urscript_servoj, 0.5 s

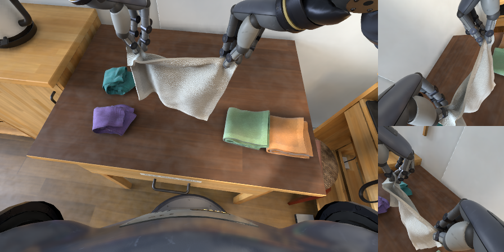R joints 77 41 -47 136 73 -98 75, 402 -76 1088, -6 26 -96, 97 24 0, 0, tips 16 41 125, 22 53 126, 3 47 125, -13 47 122, -28 49 109. L joints 130 50 -110 126 95 -55 40, 441 102 1087, 0 0 -100, -78 62 0, 2, tips 13 -38 124, 20 -53 126, 4 -58 125, -12 -49 121, -28 -51 110. Torso joints 655. Base. Head 0 62. Camera 115 0 1347, 47 0 -88, 0 -100 0
servoj([1.3363, 0.7078, -0.8221, 2.3714, 1.2754, -1.7179, 1.3166]) # right
rq_move(255) # right
set_thumb([0.016, 0.041, 0.125]) # right
set_index([0.022, 0.053, 0.126]) # right
set_middle([0.003, 0.047, 0.125]) # right
set_ring([-0.013, 0.047, 0.122]) # right
set_little([-0.028, 0.049, 0.109]) # right
servoj([2.2732, 0.8676, -1.9150, 2.1956, 1.6518, -0.9669, 0.6968]) # left
rq_move(249) # left
set_thumb([0.013, -0.038, 0.124]) # left
set_index([0.020, -0.053, 0.126]) # left
set_middle([0.004, -0.058, 0.125]) # left
set_ring([-0.012, -0.049, 0.121]) # left
set_little([-0.028, -0.051, 0.110]) # left
set_torso([0.655])
set_base([0.000, 0.000, 0.0000])
set_head([0.0004, 1.0821])

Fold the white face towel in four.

servoj([1.4756, 0.6731, -0.9133, 2.3858, 1.3561, -1.7367, 1.2774]) # right
set_thumb([0.019, 0.075, 0.106]) # right
set_index([0.019, 0.030, 0.116]) # right
set_middle([0.005, 0.037, 0.120]) # right
servoj([2.2200, 0.9541, -1.9071, 2.2554, 1.7172, -0.9100, 0.4602]) # left
rq_move(255) # left
set_thumb([0.019, -0.073, 0.107]) # left
set_index([0.020, -0.033, 0.117]) # left
set_middle([0.005, -0.050, 0.121]) # left
